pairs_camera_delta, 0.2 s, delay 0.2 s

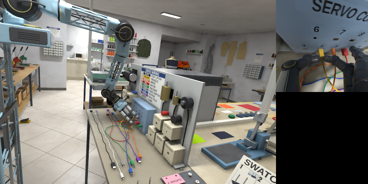R -57 201 1257, 63 74 24, 30 5 -95, 6, tips 0 -16 158, 30 95 176, 0 14 163, -30 105 172. Base. Camera 565, 11 -96 -24

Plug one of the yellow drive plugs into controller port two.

position x=+12 y=+3 z=+4 rotation rx=+0.1 ry=+0.2 rz=-0.4 grip=-6 thumb thumb_x=+0 thumb_y=+20 thumb_z=-12 index index_x=+0 index_y=+0 index_z=+0 middle middle_x=+0 middle_y=-34 middle_z=-26 ring ring_x=+0 ring_y=+2 ring_z=-1 | base forward=+0 left=+0 turn_left=+0.0
